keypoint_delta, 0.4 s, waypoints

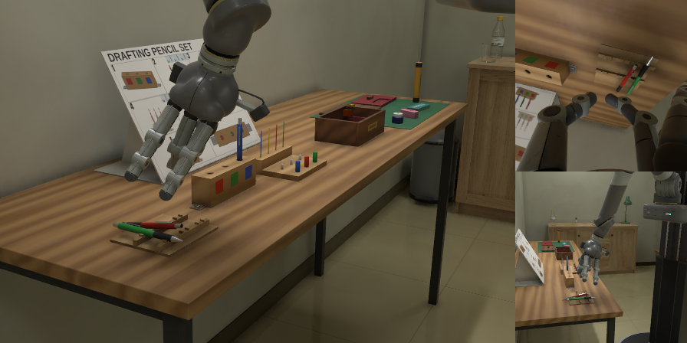R -117 292 1039, -31 92 25, -36 13 -92, 14, tips 0 -20 176, 30 124 158, 0 17 178, -30 124 157. Base. Camera 417, 0 29 96, 100 -1 0

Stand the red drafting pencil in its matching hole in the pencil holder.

R513553484448493451439467458t500500500i500500500r500500500 B500500500
